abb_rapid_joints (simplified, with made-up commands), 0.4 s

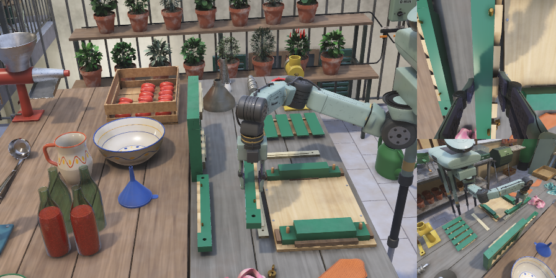R joints 21 106 -77 82 104 -104 -21, 739 210 997, 1 0 -100, -100 7 -1, 39. Torso joints 618. Base. Camera 866 1417 1848, 0 -87 -50, -100 3 -5
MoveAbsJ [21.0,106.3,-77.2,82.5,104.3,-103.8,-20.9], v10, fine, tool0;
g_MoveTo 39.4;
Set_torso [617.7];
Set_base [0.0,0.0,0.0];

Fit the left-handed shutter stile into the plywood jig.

MoveAbsJ [32.7,103.8,-73.6,103.2,107.3,-102.1,-14.8], v300, fine, tool0;
g_MoveTo 30.6;
Set_base [-0.1,0.1,0.0];
